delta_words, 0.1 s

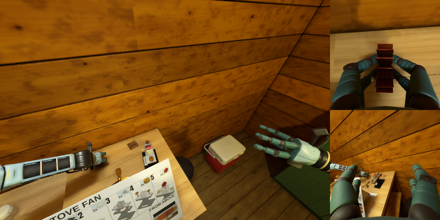R 353 342 276, -76 7 65, 62 37 69, 112, tips 19 -66 131, 19 66 131, -19 66 131, -19 -66 131. L -400 672 365, -19 86 47, 93 0 37, 21, tips 19 18 129, 19 -19 130, -19 -21 131, -19 20 130. Base. Camera 712, 0 62 78, 100 0 0

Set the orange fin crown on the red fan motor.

R right 0 tipaway 0 L up 14 close 14t500479491i500534481m500537479r500464480
